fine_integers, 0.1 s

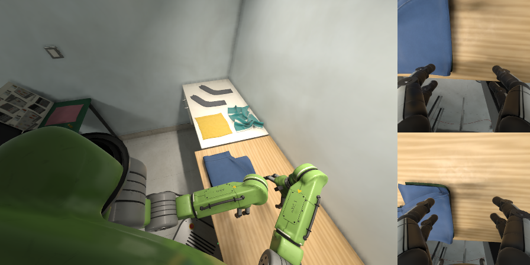R 434 -221 976, 6 5 -100, -76 -65 -8, 109, tips 19 -63 146, 18 62 147, -18 63 147, -18 -63 146. L 311 -59 973, 6 6 -100, -77 -64 -8, 108, tips 19 62 147, 18 -62 147, -18 -62 147, -18 62 147. Base. Camera 99 33 1682, 56 28 -78, 45 -89 0
43357,-22096,97554,-27854,12862,-523,10911,1880,-6266,14646,1842,6245,14661,-1842,6259,14666,-1842,-6258,14645,31062,-5904,97319,-27743,13007,-468,10813,1869,6198,14703,1842,-6215,14729,-1842,-6216,14706,-1842,6196,14708,0,0,0

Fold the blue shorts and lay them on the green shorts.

42874,-23459,98077,-27979,12923,-339,11346,1880,-6366,14646,1842,6345,14661,-1842,6359,14666,-1842,-6358,14645,30488,-6865,97965,-27868,13070,-285,11353,1869,6398,14603,1842,-6415,14629,-1842,-6416,14606,-1842,6396,14608,14,4,0
